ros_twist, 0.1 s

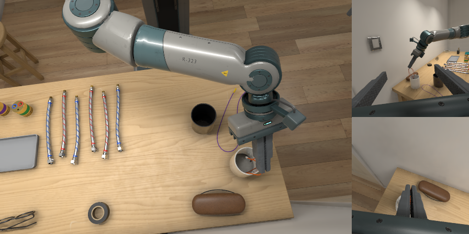R 801 185 183, 57 13 -81, 23 -97 0, 3. L 536 481 316, 63 -77 -7, -77 -64 2, 128. Camera 853 -1 751, -34 -2 -94, 11 99 -6

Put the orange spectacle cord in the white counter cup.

right_twist: {linear: {x: -0.036, y: -0.011, z: -0.135}, angular: {x: 0.00, y: 0.00, z: 0.00}}
right_gripper: {position: 0.006}
left_twist: {linear: {x: 0.000, y: 0.000, z: 0.000}, angular: {x: 0.00, y: 0.00, z: 0.00}}
left_gripper: {position: 0.128}
